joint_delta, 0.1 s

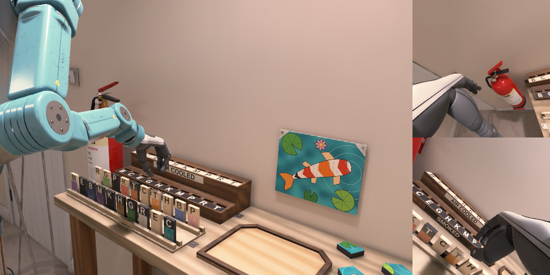R joints -47 10 15 131 -15 -46 46, 228 -401 143, 17 -12 -98, 80 -56 21, 20, tips 15 29 125, 21 65 126, 4 64 125. L joints 120 9 -107 111 76 -76 105, 412 -22 441, 0 0 -100, -100 0 0, 96, tips 15 12 123, 21 -106 124, 4 -106 125. Torso joints 539. Base. Camera -684 -633 489, 96 9 -26, 10 -99 3

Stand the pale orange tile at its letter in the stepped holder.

R494495500504496505501499i500500500m500500500 L503503501509500498506500 B507495510
